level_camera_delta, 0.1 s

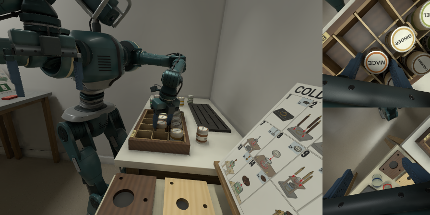R -260 84 362, -1 100 0, 65 0 76, 110. L 17 277 605, -12 97 19, 86 1 52, 60. Base. Camera 347, 2 32 95, 100 -5 0

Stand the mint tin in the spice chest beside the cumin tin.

L500487500500500500500
